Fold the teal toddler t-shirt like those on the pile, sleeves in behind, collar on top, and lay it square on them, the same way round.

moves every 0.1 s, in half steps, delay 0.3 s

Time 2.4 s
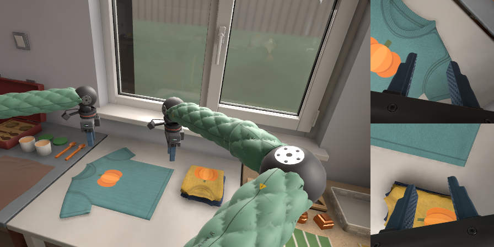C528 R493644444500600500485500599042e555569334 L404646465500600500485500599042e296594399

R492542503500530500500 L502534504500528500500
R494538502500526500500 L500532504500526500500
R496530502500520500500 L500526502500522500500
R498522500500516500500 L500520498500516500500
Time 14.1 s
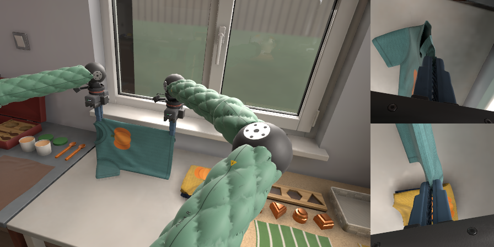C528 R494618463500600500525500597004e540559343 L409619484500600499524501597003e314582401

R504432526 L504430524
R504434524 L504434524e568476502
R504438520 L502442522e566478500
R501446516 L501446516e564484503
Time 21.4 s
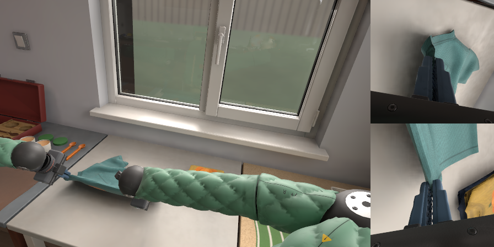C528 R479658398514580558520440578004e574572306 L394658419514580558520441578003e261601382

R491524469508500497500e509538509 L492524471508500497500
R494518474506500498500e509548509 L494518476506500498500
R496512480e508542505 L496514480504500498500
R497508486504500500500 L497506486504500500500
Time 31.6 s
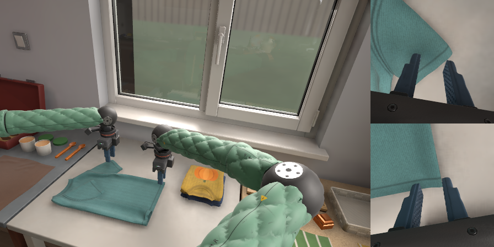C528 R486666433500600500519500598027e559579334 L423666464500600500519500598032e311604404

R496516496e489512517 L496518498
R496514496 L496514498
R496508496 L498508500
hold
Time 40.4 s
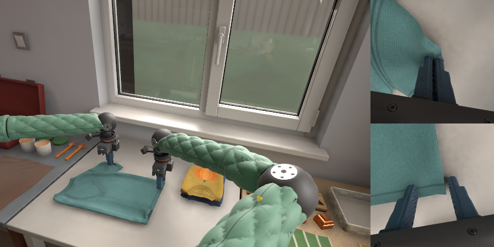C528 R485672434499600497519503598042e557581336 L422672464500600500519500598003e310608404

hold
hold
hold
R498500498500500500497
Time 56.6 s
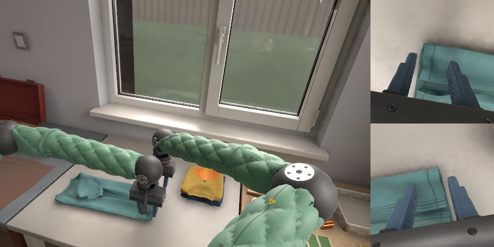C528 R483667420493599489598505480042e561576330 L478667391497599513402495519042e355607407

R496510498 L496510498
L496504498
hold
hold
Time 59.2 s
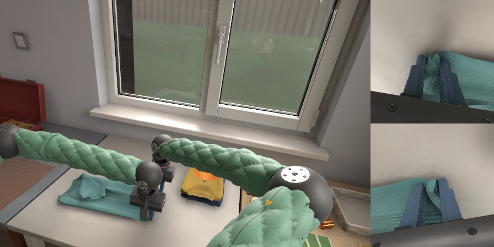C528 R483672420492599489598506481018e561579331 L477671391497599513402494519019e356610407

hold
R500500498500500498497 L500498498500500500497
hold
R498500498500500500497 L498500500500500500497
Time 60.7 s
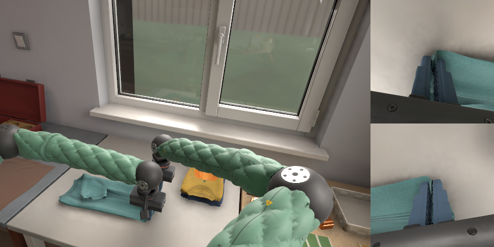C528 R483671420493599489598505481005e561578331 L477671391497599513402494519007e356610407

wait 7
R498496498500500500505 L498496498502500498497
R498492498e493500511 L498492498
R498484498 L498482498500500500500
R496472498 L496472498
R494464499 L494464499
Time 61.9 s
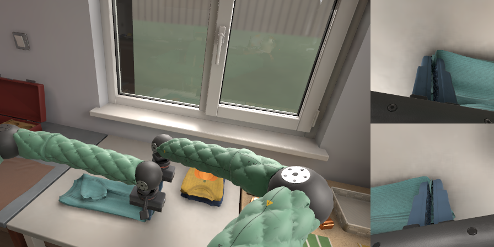C528 R483671420492599489598506481005e561578331 L477671391497599513402495519005e355610407

R492456499 L492458499500500500505
R486448501 L488448501e494476499
R480444502e483482511 L482442502
R476442502500500498500 L476442502
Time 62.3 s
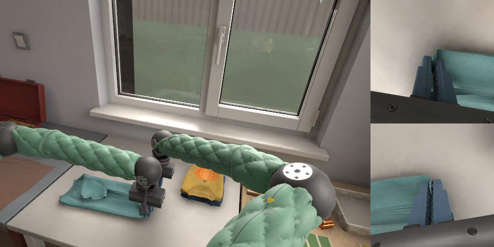C528 R482663420492599489598506481005e560575330 L476663391497599513402495519006e354606407

R472440504 L472442502
R468448503 L466448503
R464448505 L464450505
R458450506 L460452505
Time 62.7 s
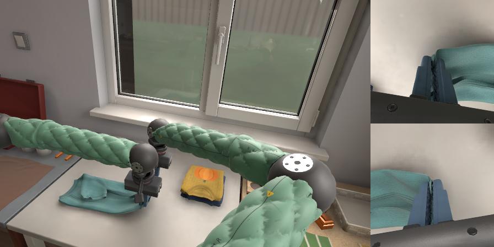C528 R477653421493599489598505481005e558569330 L472653392497599513402495519006e350599406

R454454506 L456454506
R452458506 L452458506
R448462506e464486531 L448462506
R447466509e461486533 L446464507
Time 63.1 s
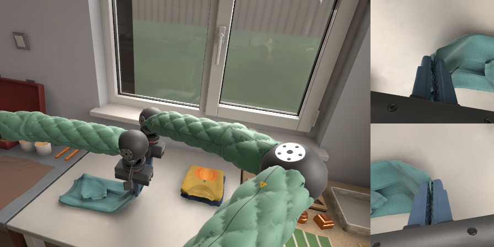C528 R468642423493599489598505481005e553565333 L463642394497599513402495519006e342594406

R445468509500500498500e457488536 L445466509500500498500
R442472507500500496500e451488538 L443474509499500494500
R440476507499500492500 L440478507497500492500
R439480509499500488500 L439482509497500490500
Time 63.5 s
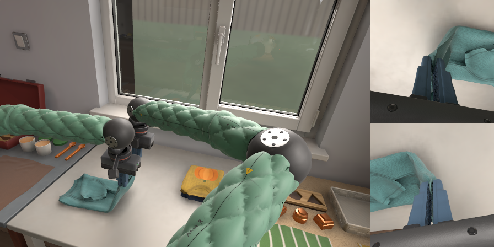C528 R459637425493599489598504481005e546560338 L453636395498599513402495519006e331591406

R437486509497500486500 L439484509497500486500
R439490509497500484500 L439490509497498484500e412524485
R438494507496500482500 L439494509496500482500e408528482
R438496507496500480500 L438498507496500480500e408544480
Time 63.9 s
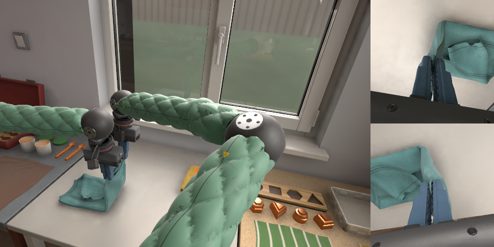C528 R444633427502599487598495481005e534555345 L439633398507599511402505519006e314594404

R438502507496500478500 L440502507496500478500e408552476
R443508509496500476500 L443508509496500478500e403550470
R447512509498500478500 L445512509494500478500
R452512506498500480500 L452510506494500478500
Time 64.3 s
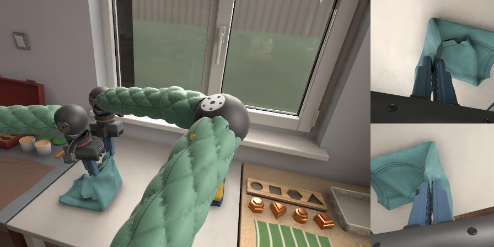C528 R431633429517597484596480481004e516550354 L427633400521597509404520519005e294600399

R460512503496500482500 L460512503496500482500
R472510502497500486500 L472510502499500486500
R480510502499500488500 L480510502499500490500
R488506501499500492500 L488508501497500492500
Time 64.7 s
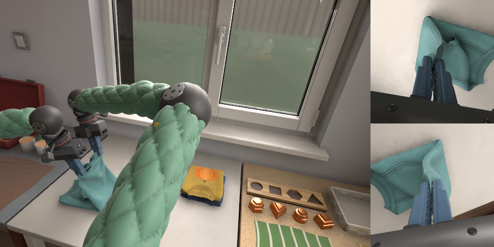C528 R422636431529594482593467482004e499549361 L417636402534594506407533518005e277609392

R492502501500500496500 L492502501
L498498498500500498500
hold
hold
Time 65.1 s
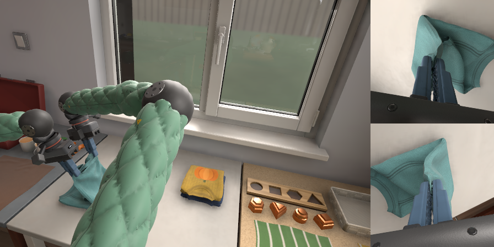C528 R419638432535592481591462482004e493550363 L414638402540592504409538518005e270613389

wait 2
R502498498 L502498498
R504498496 L504498498
hold
R504496498
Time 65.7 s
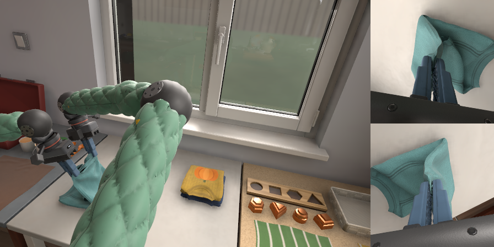C528 R419638432535592481591462482004e492550364 L414638402540592505409538518005e270613388

hold
hold
R498500498500500498500 L498500498500500498500
R494504499500500496500 L494506499500500496500
R486510499499500492500 L486512501499500492500
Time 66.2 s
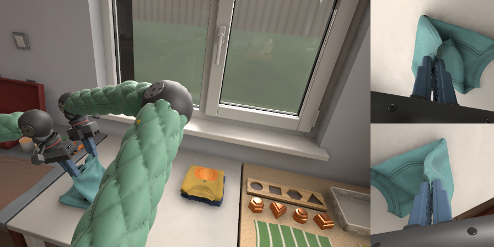C528 R419638432535592481591462482004e493550363 L414638402540592505409538518005e270613388

R478514502497500488505 L480514502497500488500
R472522502497500484500e430522528 L474520502497500486500
R470528503497500484500e428526528 L470528503497500484500
R472532502499498484500 L472532502499500484500
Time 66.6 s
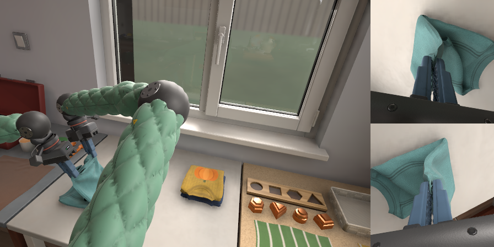C528 R416640432540589480588457483004e487551366 L411640403545589504412543517005e265617385

R476536502499498486500 L474536502499500486500
R480536502499500488500 L480536502497500488500
R482538502499500492500 L482538502497500490500
R488538499499500494500 L488538499
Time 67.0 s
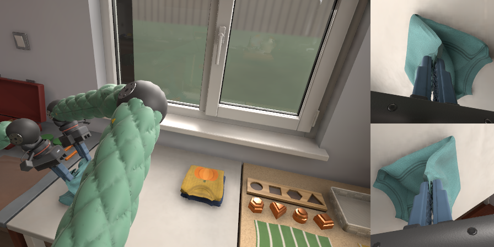C528 R410647433549584478584447484004e474554370 L405646404553585502416552517005e255624377

R492540499 L490540499500500498500
R496534500 L496534498e491514491
R498526498500500500500 L498526500
R500516498 L500516498
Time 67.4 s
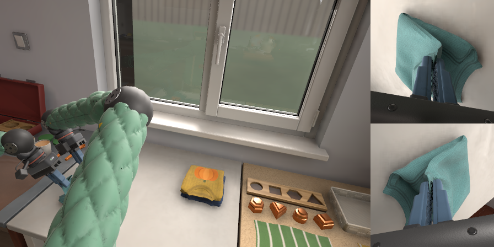C528 R407655434554581477580443484004e468560373 L402655404558582501419557516005e250629372

R500508498 L502508498
L502502498
hold
R502498498
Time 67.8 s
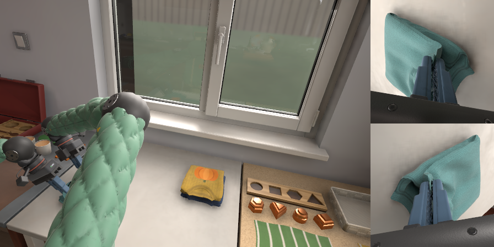C528 R406661434554581477580442484004e467563374 L401661405558581501419557516005e249630371

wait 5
R502496498500500500524 L502496498500500500523
hold
hold
hold
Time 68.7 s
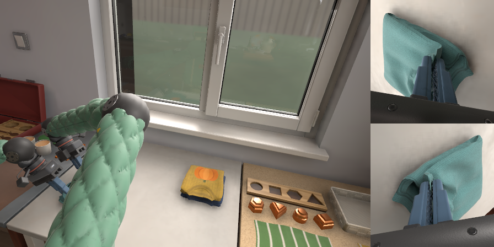C528 R406661434554581477580442484004e467563374 L401661405558581501419557516005e249630371

hold
hold
L500498498
R498496498500500502500 L498498498
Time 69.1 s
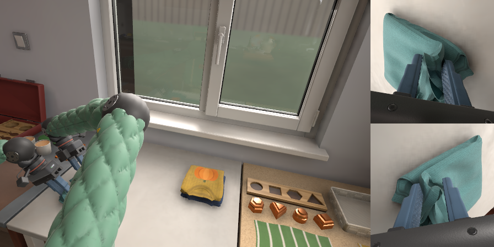C528 R406661434554581477580442484028e467563374 L401661405558581501419557516028e249630371

R492494499500500504500 L494496499502500504500
R486492499501500506500 L486492499503500508500
R480488502503500510500 L478486502503500510500
R476484502503500514500 L474482504503500512500
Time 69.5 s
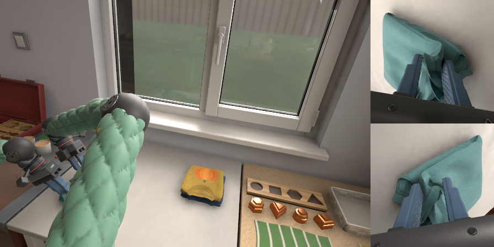C528 R405661434553582477581443484028e467563374 L400661405557582501419556516028e249630371

R474480504503500516500 L474480504501500514500
R476478504503500516500 L476478502501500516500
R478474502503500516500 L480474502504500518500
R484470499503500516500e506502501 L484472501503500516500
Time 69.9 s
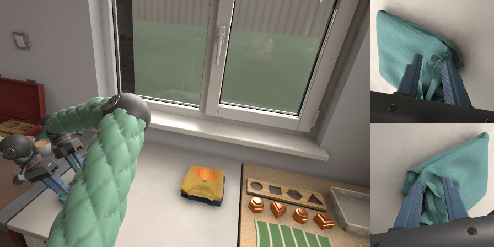C528 R401659435547586478585450484028e469563374 L395659406552586503415550517028e248626371

R486466501503500516500e508500499 L488466501503500516500
R492464501503500516500e514500499 L490464499503500516500
R494464499503500516500 L494462499503500516500
R498462498503500514500 L498464498503500516500
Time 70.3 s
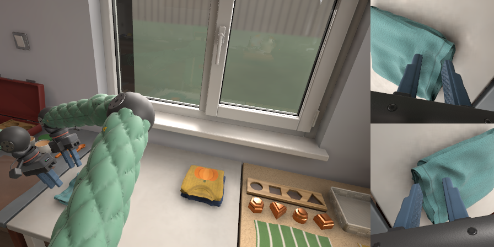C528 R396654436537591481590460483028e472560373 L391654407541591504410540517028e249621373

R500466498501500512500 L502466498503500514500
R502472498501502510500 L502472498503500510500
R504482498501502506500 L502482498501500506500
R502490498 L502490498
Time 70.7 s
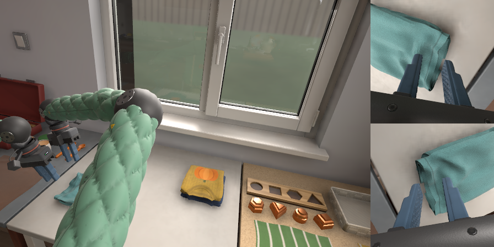C528 R395646436526595483594471482028e478558371 L390646407530595507406528518028e253616376

hold
hold
hold
B500497500
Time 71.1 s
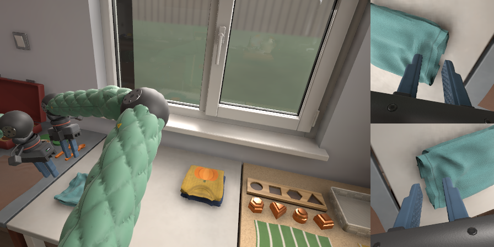C528 R395644436523596483595473481028e479557370 L390644407528596507405526519028e255614377

B500487500
B500473500
B500459501
B501448502
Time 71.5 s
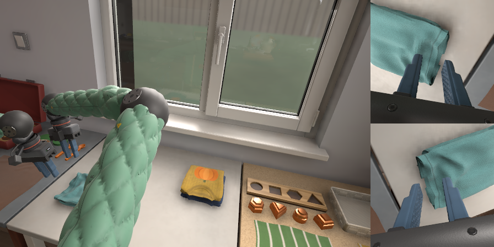C528 R396644436524596482594473481028e482557370 L390644407528596507405526519028e257614377

B502441502
B501441501
B500444500
B499453499
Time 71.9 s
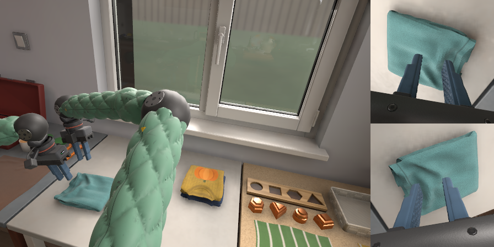C528 R414643432523596483595474481028e502557366 L409643403527596507405526519028e277614374

B499464499
B499480499
hold
hold
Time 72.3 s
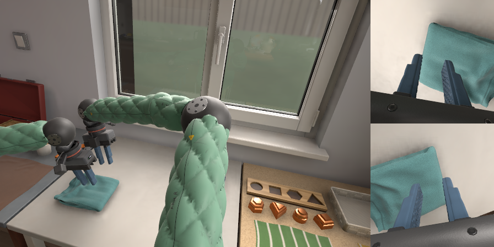C528 R435644428523596483595474481028e520557363 L430644399527596507405526518028e295614369

hold
hold
hold
hold
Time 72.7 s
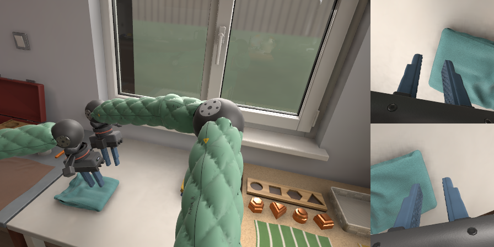C528 R438644428524596482594473481028e522557362 L432644399528596507405526518028e297614368

hold
hold
hold
hold
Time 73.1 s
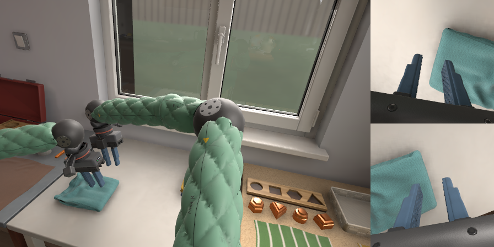C528 R439644428523596483595474481028e523557362 L433644398527596507405526518028e298614369

R502502498500500502522 L502502498500500502522
R500508498500500504500 L500508498500500504500
R498518498503500510500 L496520498503500510500
R496528500503500514500 L494528501503500514500
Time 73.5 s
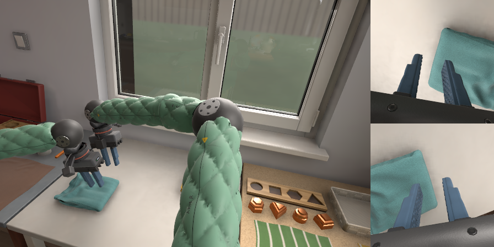C528 R438644428523596483595474481028e523558362 L433644398527596507405526518028e298614369

R496534500503500516500 L496532500503500516500
R494536501503500516500 L496534500503500516500
R496534498504500518500 L496534498504500518500
R498532498504500518500 L498532498504500518500
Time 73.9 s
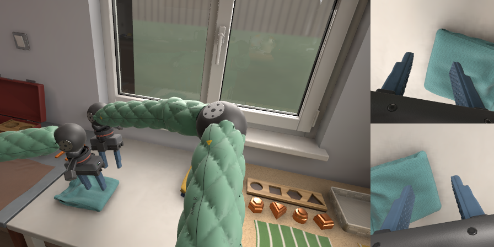C528 R437649428516597484596481481050e527562363 L432649399520598508404519519050e300615370

R500530500504500518500 L500532498504500518500
R500530498504500518500 L498530498504500518500
R500530498504500518500 L500530498504500518500
R502528498504500518500 L502528498503500516500e528504518
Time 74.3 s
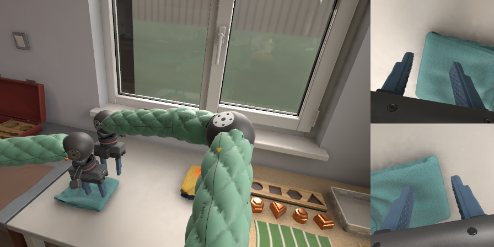C528 R436657428504599486598493481050e534568364 L431657399508599510402506519050e304616374

R504526498 L504526498503500510500e519502512
R504524496 L504522498e508512505
R504518496 L504518496
R508510497 L508510495
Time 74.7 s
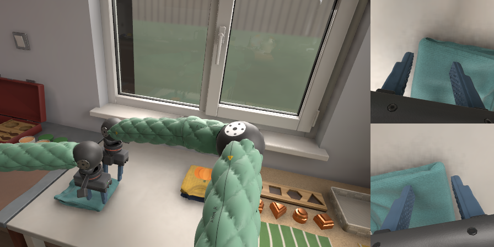C528 R436664428492599488598506481050e541574364 L431664399496599513402494519050e309616377

R512508497 L512508495
R514506495 L514506497
R512506495e500510504 L512506497
R510508497 L510508497
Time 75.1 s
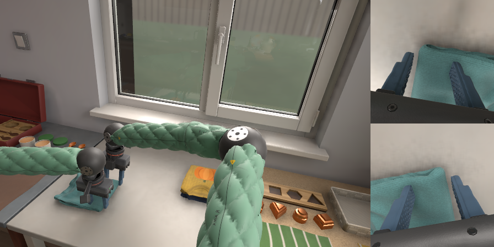C528 R437668428492599489598506481050e542576364 L432668399496599513402493519050e310618378

R506508498 L506508496
R506508496 L506508496
R504504498 L504504498
R504504498 L504502498
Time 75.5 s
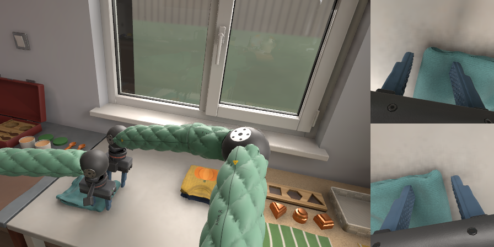C528 R439670428492599489598506481050e543576364 L434670398496599513402493519050e312619378

R504504498500500500500
hold
hold
hold
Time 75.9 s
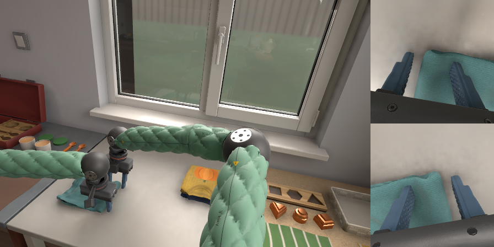C528 R440671428491599489598507481050e543577364 L434671398496599513402493519050e312619379

R502500496500500498497 L502498498500500500497
R502498496500500498496 L502498498500500500496
hold
R504500498500500498497 L500498498500500500497
hold
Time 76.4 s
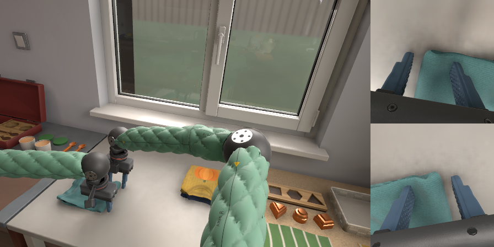C528 R440671428491599489598507481048e544577364 L434671398495599513402493519046e312619379

R502500498500502500497 L502498498500500500497
hold
R502500496500500498497 L502500498500500500497
hold
